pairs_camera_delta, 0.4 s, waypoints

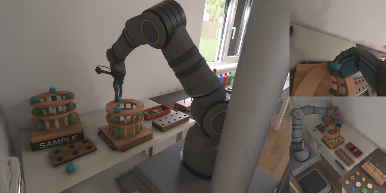R -132 4 774, -5 99 13, 5 -13 99, 20, tips 12 23 105, 20 56 105, 5 55 106. Base. Camera 442, 3 -94 -34

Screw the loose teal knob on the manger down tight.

position x=+0 y=+0 z=+1 rotation rx=-0.8 ry=+32.4 rz=+11.3 grip=-15 thumb thumb_x=+4 thumb_y=+18 thumb_z=-6 index index_x=-1 index_y=-8 index_z=-3 middle middle_x=+0 middle_y=-8 middle_z=-4 | base forward=+0 left=+0 turn_left=+0.0
